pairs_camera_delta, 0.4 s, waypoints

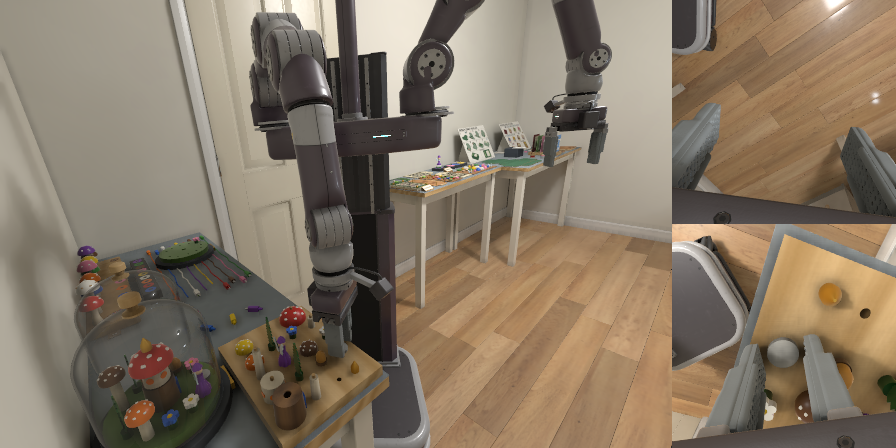R 8 214 548, 8 94 32, -35 33 -88, 32. L 592 -161 758, 8 94 32, 99 -5 -10, 94. Base. Camera 1199, -8 -94 -32

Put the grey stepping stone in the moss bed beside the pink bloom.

R: position x=+1 y=+6 z=+3 rotation rx=-0.1 ry=+0.0 rz=+0.0 | L: position x=-1 y=-1 z=+1 rotation rx=-0.1 ry=+0.0 rz=+0.0 | base forward=+0 left=+0 turn_left=+0.1
